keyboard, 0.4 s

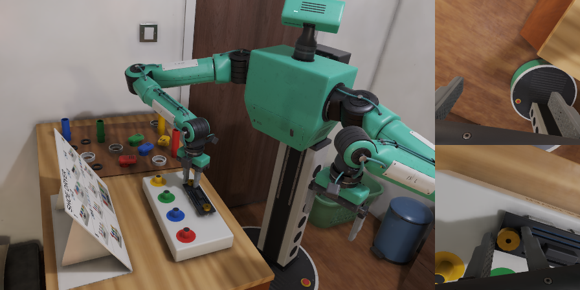R -15 743 1037, 0 100 1, 81 1 -59, 35. L 331 553 657, 1 100 0, -71 0 71, 110. Base. Camera 833, 5 49 87, 99 -11 0

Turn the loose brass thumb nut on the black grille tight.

R> q8
